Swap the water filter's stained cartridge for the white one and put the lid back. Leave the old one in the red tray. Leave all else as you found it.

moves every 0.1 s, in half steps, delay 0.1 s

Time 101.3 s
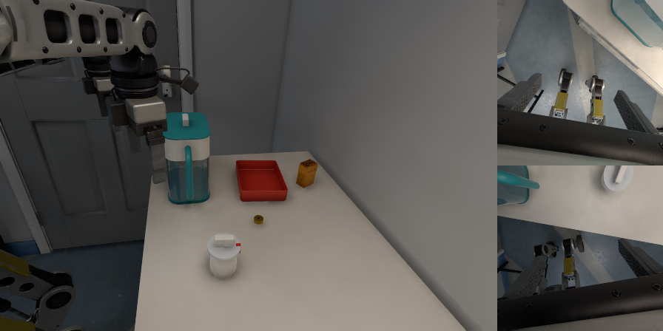C530 R459567357500600500561500420110e438507288 L410579429500600500561500420110e353540471

hold
R500494500 L500494500
R500482500e500482500 L500482500e500482500
R500470500e500468500 L500470500e500468500
R500468500e502464500 L500468500e500466500
R500480500e502478500 L500480500e500480500
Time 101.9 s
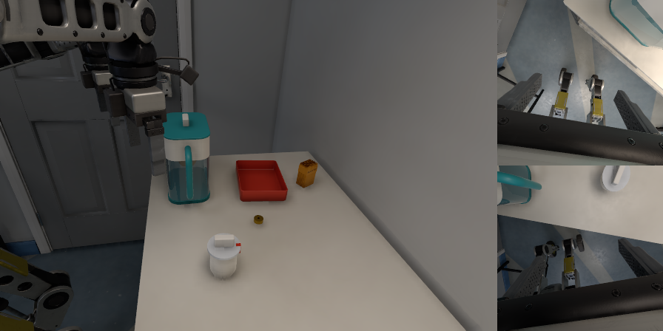C530 R459562357500600500561500420110e437504288 L410574429500600500560500420110e353536471

hold
hold
hold
hold
B500500501
R500500500 L500500500 B504500508
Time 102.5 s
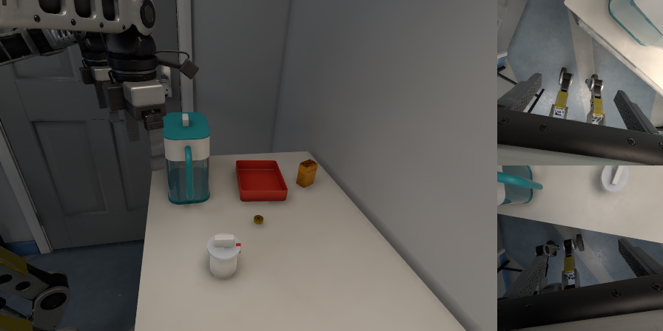C530 R459561357500600500561500420110e438501288 L410573429500600500561500420110e353534471

B510500522
B518501538
R502502504 L500502504 B524501551
B529501561
R500500504 B532502569
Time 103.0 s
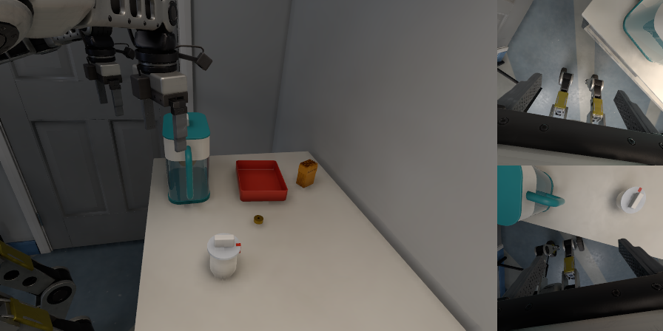C530 R464561377500600500570500429110e449501303 L406573443500600500570500429110e346534476

B534502572
B533502571
B531502566
B527502558
B521501547
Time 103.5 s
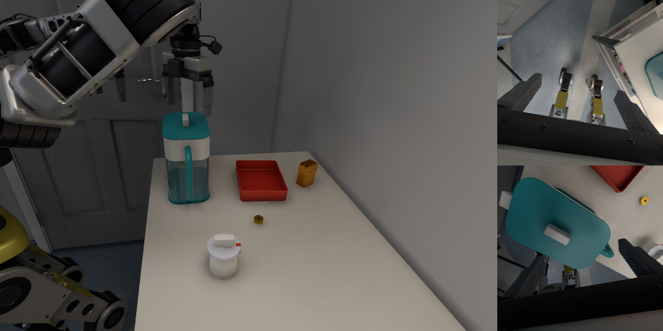C530 R466561420500600500586500449110e471501344 L394573468500600500586500449110e327534485

R500500498 B514501533
B507500517
R500500494 L502498498
hold
hold
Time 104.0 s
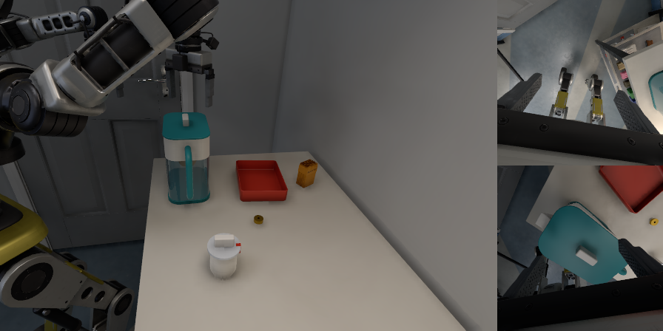C530 R465561433500600500590500456110e477501362 L389573475500600500590500456110e319534487

hold
R500500500500504500460
R500496498500530500460
R498492496500558500460
R496490496500572500470
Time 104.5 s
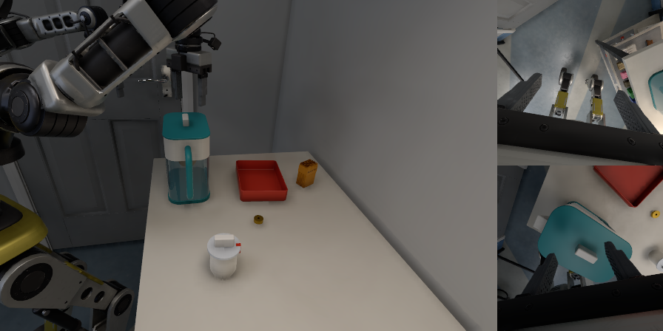C530 R465560432500600500582500443062e476501361 L389573475500600500590500456110e319534487

R496490494500572500500
R498490494500572500500
R498490494500574500500e490490494
R496490494500574500500e496496494
R496490494500572500500e494494492
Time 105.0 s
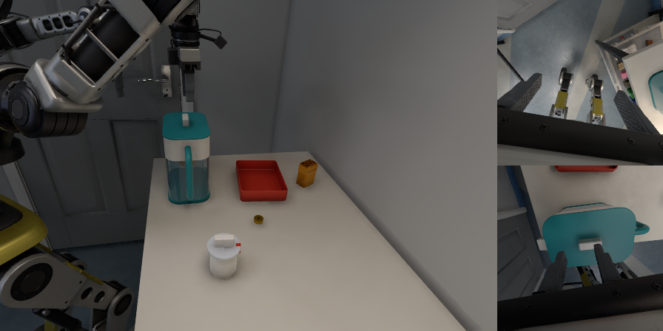C530 R464558431500600500528500404041e472496359 L389573475500600500590500456110e319534487

R498492494500572500500e498500492
R496492494500572500500e496498492
R496492492500574502500e498498492
R496492492500574500500e498498490
R496496492500572500500e494496490
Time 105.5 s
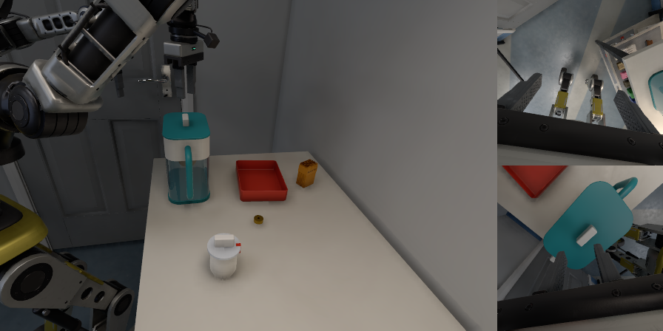C530 R463555429500600500462500408041e471495357 L389572475500600500590500456110e319534487

R496498492500572500500e498500490
R496502492500574500500e498498490
R496506492500574500500e500500492
R496508492500572500500e500502494
R498508496500568500500e496496496
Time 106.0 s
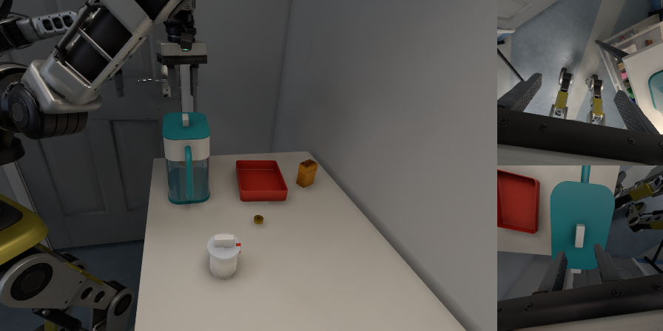C530 R462556426500600500412500452041e471495355 L389573475500600500590500456110e319534487

R500506498500544500500
hold
hold
hold
R502522500
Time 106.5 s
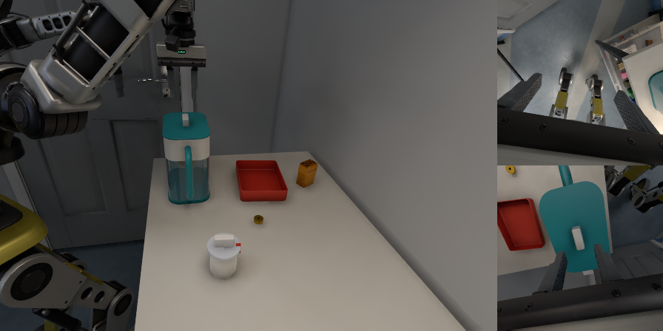C530 R462557426500600500403500476041e470494355 L389573475500600500590500456110e319534487

R502544498
R504556498
R504558500
R502552500
R500542500
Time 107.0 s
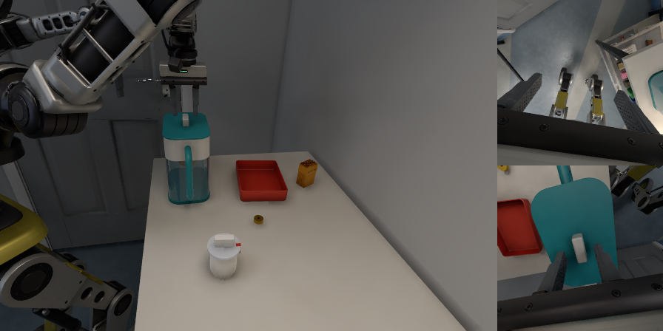C530 R462569426500600500403500476041e472496356 L389573475500600500590500456110e319534487

R500524500
hold
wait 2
R500500500500502500460
R500500500500502500460
R500500500500500500472
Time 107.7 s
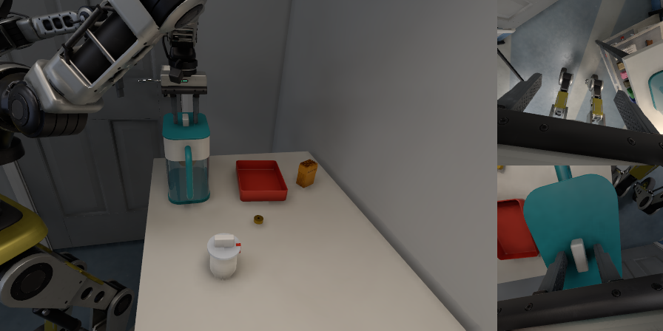C530 R463573426500600500403500476028e473498358 L389573475500600500590500456110e319534487

hold
R500488500
R500470498
R520460491
R553464475
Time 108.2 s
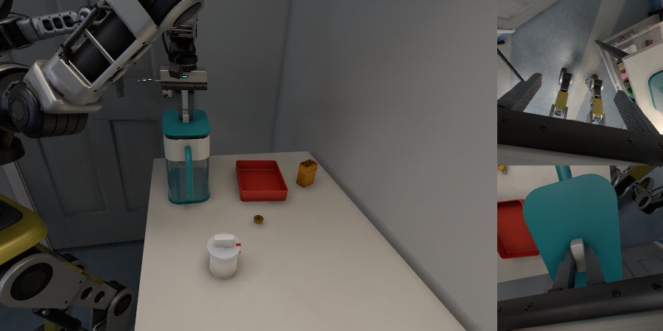C530 R463569425500600500403500476015e473497357 L389573475500600500590500456110e319534487

R579478460
R593490452
R599498449
R601502449
R601508451
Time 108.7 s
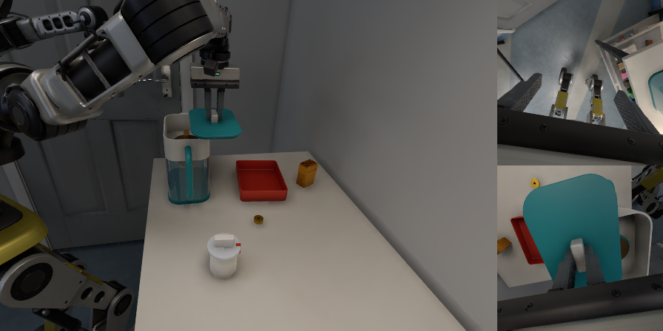C530 R485565414499600501403499476015e477507343 L389573475500600500590500456110e319534487

R599516451
R595530452
R587548454
R581564458
R577574462
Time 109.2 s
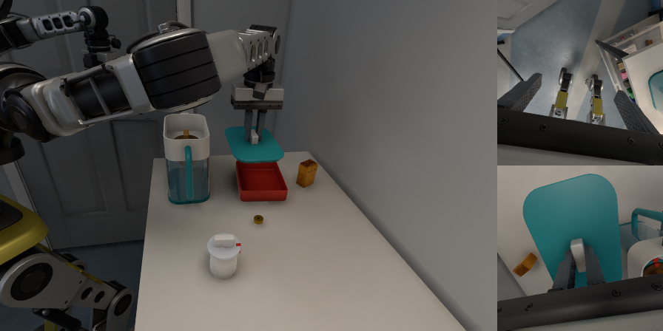C530 R510574402499600500403499476015e481519336 L389573475500600500590500456110e319534487

R575576464
R573578464
R573578462
R573578464
R567572468
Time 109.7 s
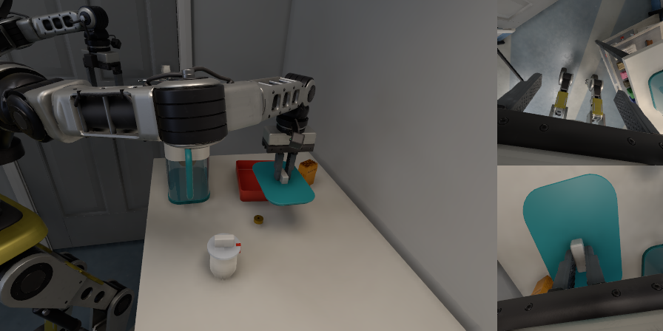C530 R530594392499600500403499476015e485532335 L389573475500600500590500456110e319534487

R555562469
R549552473
R542554481
R530568489
R518572492
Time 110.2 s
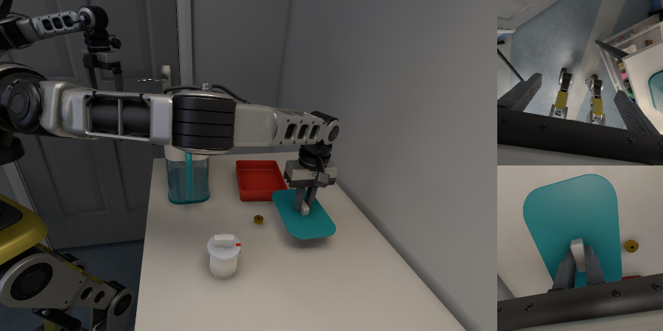C530 R543611385499600500403499476015e488537341 L389573475500600500590500456110e319534487

R508556496
R502532500
R500512502
hold
hold
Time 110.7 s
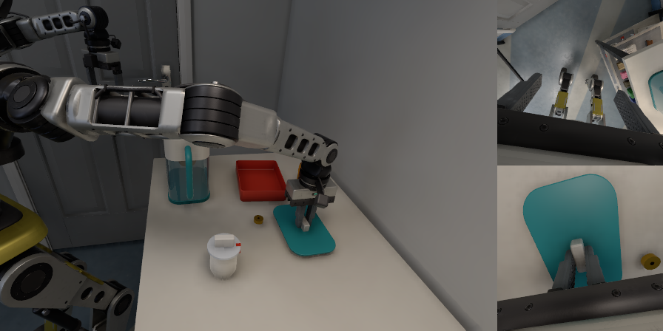C530 R544621384500600500403500476015e489538347 L389573475500600500590500456110e319534487

hold
R500500500500500500527
hold
hold
hold
R500490500
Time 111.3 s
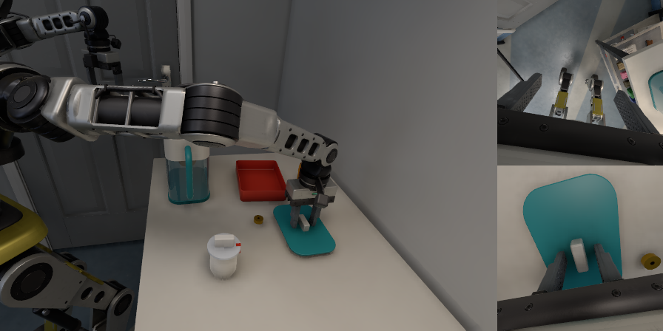C530 R544621384500600500403500476042e489538347 L389573475500600500590500456110e319534487

R500468500
R488446506
R466432517e487532446
R445430527e485568442
R431436532
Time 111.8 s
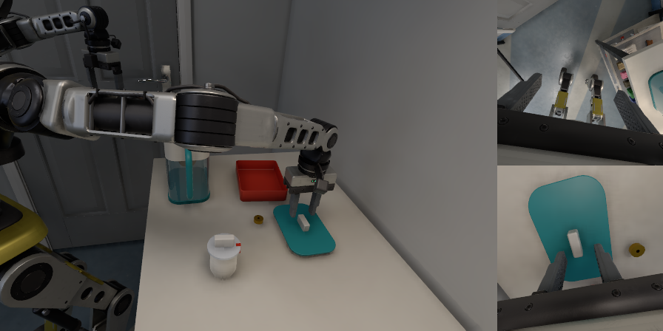C530 R541611386500600500403500476042e488540340 L389573475500600500590500456110e319534487

R425440538
R421442538
R419442538
R419442538
R421442538
